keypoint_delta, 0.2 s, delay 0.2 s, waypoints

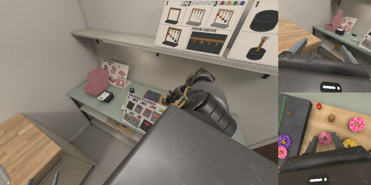R 286 788 639, -1 88 48, 100 0 2, 49. L -497 661 22, -22 7 97, 97 5 22, 110. Base. Head -48 45. Camera 823, 0 71 71, 100 0 0

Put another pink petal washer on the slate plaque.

R500494500512500500488500500 L500499500 B500500500 E503500
